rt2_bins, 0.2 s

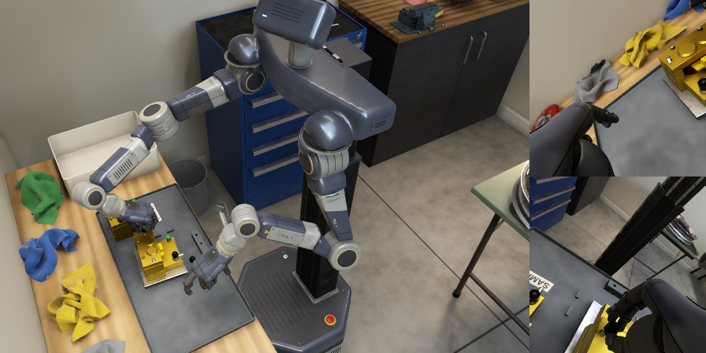R 516 -67 135, 0 0 -100, -100 9 -1, 8, tips 15 35 124, 23 61 125, 6 57 125, -10 43 56, -22 42 51. L 417 189 124, 0 0 -100, -100 0 0, 96, tips 15 12 123, 23 -104 125, 6 -106 125, -9 -40 66, -21 -39 59. Base. Camera 638 915 1272, -34 -62 -71, -88 48 0

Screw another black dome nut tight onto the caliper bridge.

0 128 128 128 128 128 128 255 128 128 128 128 128 128 128 128 128 128 128 128 128 128 128 128 128 128 128 128 128 0 128 128 128 128 128 128 128 128 128 128 128 128 128 128 128 128 128 128
